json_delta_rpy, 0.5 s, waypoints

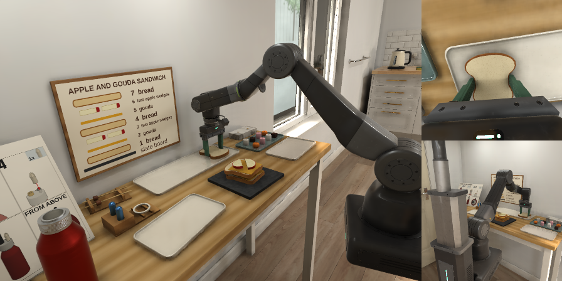R 701 -175 871, -2 0 -100, 35 94 0, 76. Base. Camera 247 775 1294, 42 -85 -34, -91 -42 -7

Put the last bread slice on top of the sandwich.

{"arm": {"position": {"x": 0.0, "y": -0.1, "z": -0.1}, "rotation": {"roll": 0.0, "pitch": 0.1, "yaw": 0.0}, "grip": 0.64}, "base": {"forward": 0.0, "left": 0.1, "turn_left": 0.0}}
